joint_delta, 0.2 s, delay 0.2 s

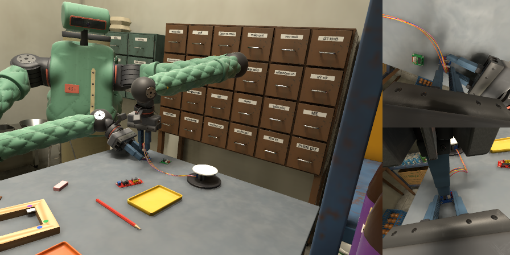R joints 61 19 -78 124 -156 61 49, 603 249 15, 50 72 -48, 82 -57 0, 31. L joints 115 55 -117 124 101 -83 30, 611 255 51, -10 7 -99, -57 -82 0, 14. Torso joints 493. Camera 1562 131 378, -93 29 -25, 27 96 10

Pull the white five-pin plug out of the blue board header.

R500499499498500500500469 L490465509459510503493495
